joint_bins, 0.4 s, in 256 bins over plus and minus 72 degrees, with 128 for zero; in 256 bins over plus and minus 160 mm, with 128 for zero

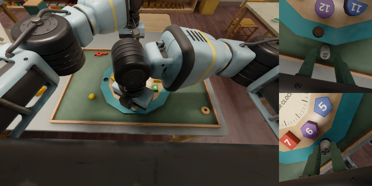R joints 117 10 -84 115 85 -97 134, 368 24 62, 1 0 -100, -50 -87 0, 20. L joints 124 -6 -94 27 94 -89 -145, 684 48 58, 0 0 -100, -5 100 0, 35. Torso joints 298. Base. Head 1 60. Camera 214 2 422, 50 1 -87, 2 -100 0

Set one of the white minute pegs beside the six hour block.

126 128 126 128 125 130 128 32 125 128 128 128 126 130 128 81 128 128 128 128 128 128
